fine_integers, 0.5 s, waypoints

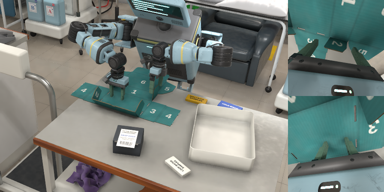R 480 -132 15, 1 0 -100, -9 -100 0, 53. L 395 51 69, 14 -1 -99, -99 8 -14, 108. Base. Camera 2007 538 1114, -79 -27 -55, -35 94 5
47979,-13205,1481,-31354,1424,-86,5291,39536,5124,6870,-20569,22333,-1556,10801,0,0,0

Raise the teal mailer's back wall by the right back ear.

48424,-13251,281,-30871,1392,3959,5309,42696,5240,7870,-20539,22411,-1482,10801,26,25,1
